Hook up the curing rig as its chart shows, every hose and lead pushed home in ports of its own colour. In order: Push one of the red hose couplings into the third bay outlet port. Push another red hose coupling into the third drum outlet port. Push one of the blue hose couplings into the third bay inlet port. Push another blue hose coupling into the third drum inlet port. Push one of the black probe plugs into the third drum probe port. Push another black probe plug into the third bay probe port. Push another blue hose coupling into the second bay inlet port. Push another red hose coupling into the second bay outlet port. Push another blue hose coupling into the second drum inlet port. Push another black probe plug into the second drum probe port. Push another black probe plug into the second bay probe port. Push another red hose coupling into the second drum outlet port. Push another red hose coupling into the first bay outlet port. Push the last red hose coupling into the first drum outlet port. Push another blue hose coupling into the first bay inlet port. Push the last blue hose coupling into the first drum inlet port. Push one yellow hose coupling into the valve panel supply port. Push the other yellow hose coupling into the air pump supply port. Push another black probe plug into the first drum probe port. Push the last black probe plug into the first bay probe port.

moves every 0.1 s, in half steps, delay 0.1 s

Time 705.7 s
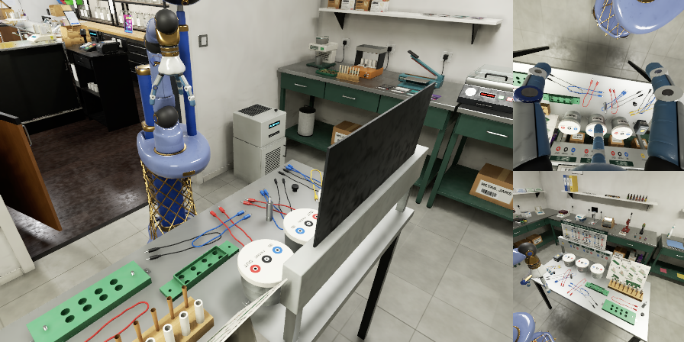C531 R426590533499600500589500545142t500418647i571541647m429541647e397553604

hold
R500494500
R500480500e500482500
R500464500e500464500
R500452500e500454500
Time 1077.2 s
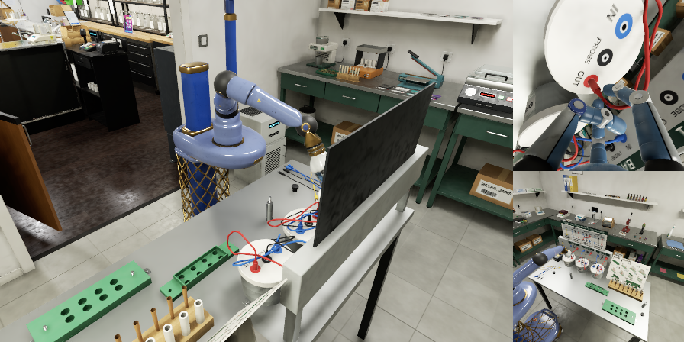C531 R568656483541584464563445445025t500528602i514508647m485508646e473578539

R491486514
R482472530501500502500
R472468559505502504500
R471472587508504507500
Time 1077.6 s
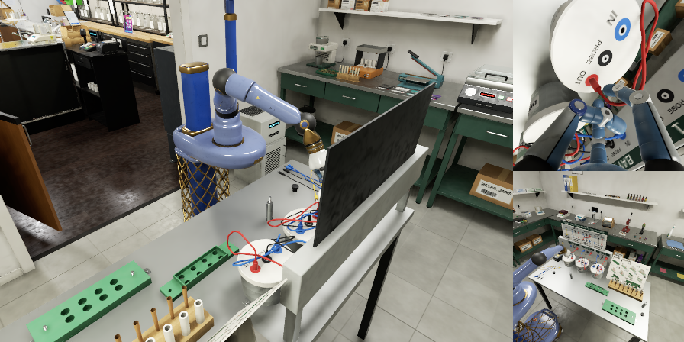C531 R566653487540584464563446444025t500528602i514508647m485508646e470572543

R471484605514508511500
R474496610519510515500
R476508611523510519500
R481512611526512520500
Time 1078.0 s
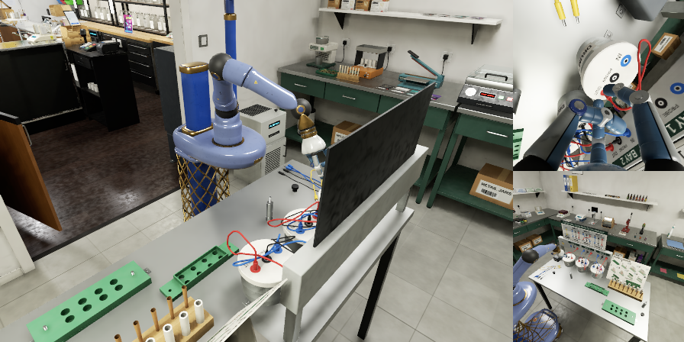C531 R560650508532590470563457436025t500528602i514508647m485508646e469563552

R483516610529514521500
R482520608529514521500
R483524608530514523500
R483524608530514523500
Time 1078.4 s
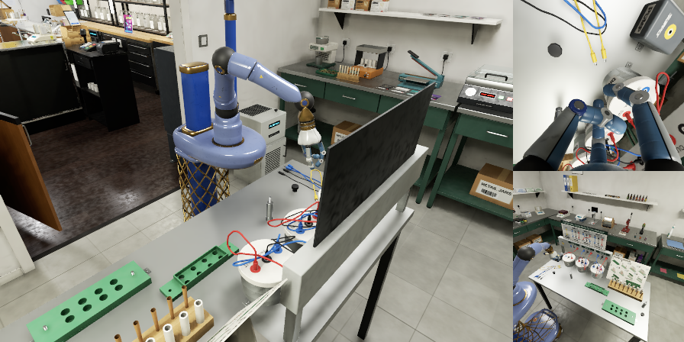C531 R555654531517598485560478423025t500528602i514508647m485508646e473560555

R485528607530514523500
R485530607529514521500
R485536607527512522500
R485538607526512520500
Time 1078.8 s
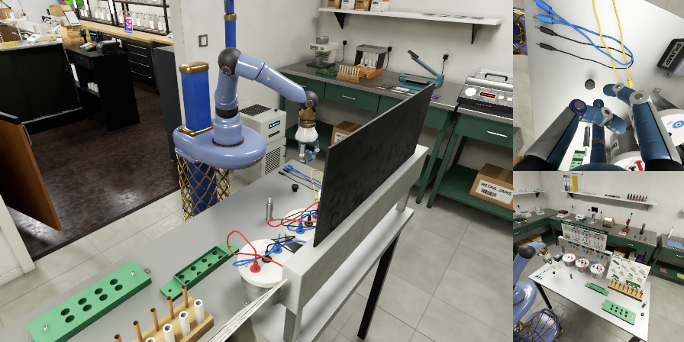C531 R552660553501600504553502416025t500528602i514508647m485508646e479562554

R484544605523512518500
R484546600519510515500
R486550586514506511500
R490550568510504506500
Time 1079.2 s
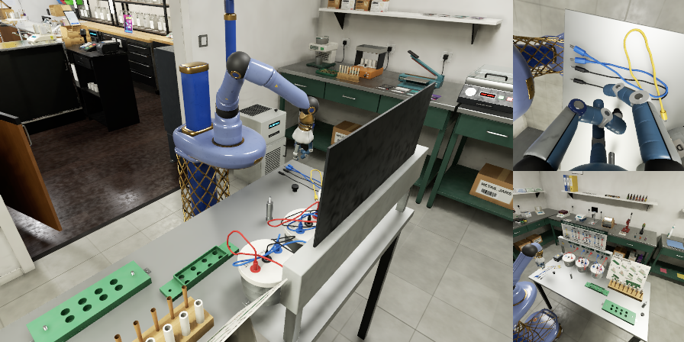C531 R548670575490598518546520413025t500528602i514508647m485508646e487566553

R492540542
R497526520503502501500
R498514505
R501508502
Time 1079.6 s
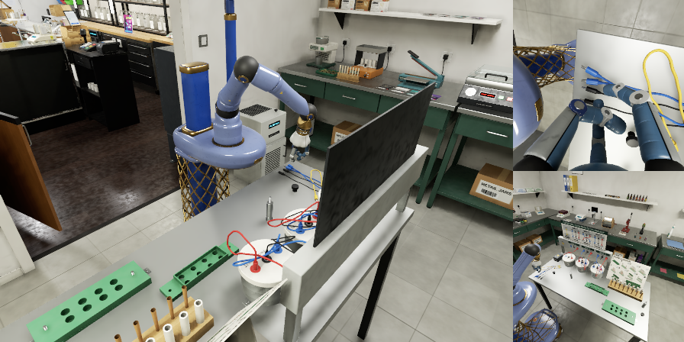C531 R547677583488597521544524413025t500528602i514508647m485508646e491568552

hold
hold
hold
R491512518500496500500
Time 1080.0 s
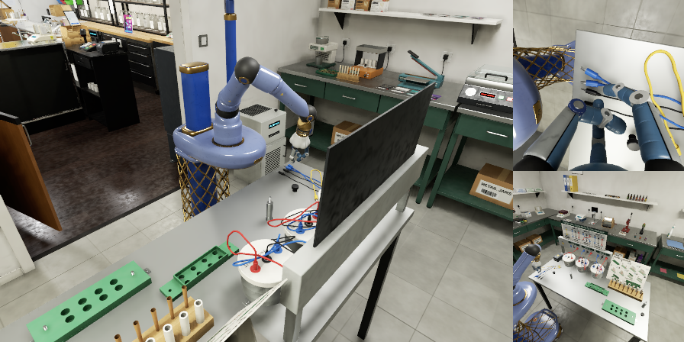C531 R547678583489597521544524413025t500528602i514508647m485508646e491569551

R483524536500494500500
R477530543500494500500
R479528542500494500500
R479528542500494500500e519508502
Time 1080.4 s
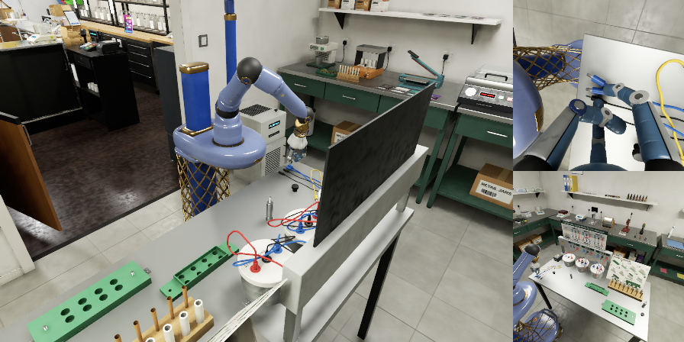C531 R544683590488597521547524415025t500528602i514508647m485508646e495569553

R480528540500494500500e519518493
R486530525e516522487
R496530509e514526484
R501524502e509526482
